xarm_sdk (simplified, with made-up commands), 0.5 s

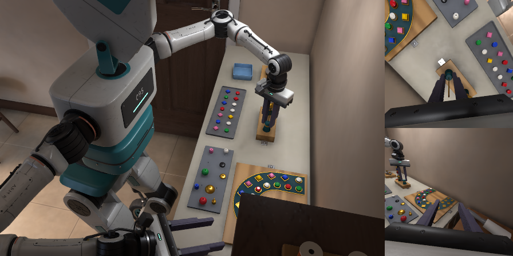R 483 -289 180, 73 61 -31, 64 -76 0, 60. L 521 289 72, 0 0 -100, -92 39 0, 23. Base. Camera 590 -728 990, -25 67 -70, 94 35 0
right.set_servo_cartesian([483.3, -289.4, 180.1, -179.5, -72.0, 39.7])
right.set_gripper_position(399)
left.set_servo_cartesian([521.0, 289.4, 71.8, 180.0, 0.2, -112.9])
left.set_gripper_position(153)
base.move(0.0, 0.0, 0.0)

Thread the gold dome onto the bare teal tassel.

right.set_servo_cartesian([483.4, -289.3, 180.1, -179.5, -72.0, 39.7])
left.set_servo_cartesian([521.0, 289.5, 76.7, 180.0, 0.2, -112.9])
left.set_gripper_position(266)
base.move(-0.2, 0.0, 0.0)
